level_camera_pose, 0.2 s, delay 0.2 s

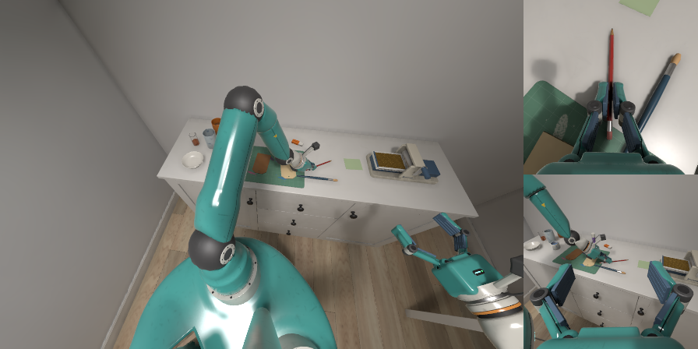R 343 379 125, -24 14 96, 97 -2 24, 96. L 239 672 484, 67 69 29, 39 0 -92, 6. Camera 691, 0 84 55, 100 0 0
R586595281476514596597498524096 L560668371567569529539500408006

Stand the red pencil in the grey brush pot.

L558663372568568527535502407000
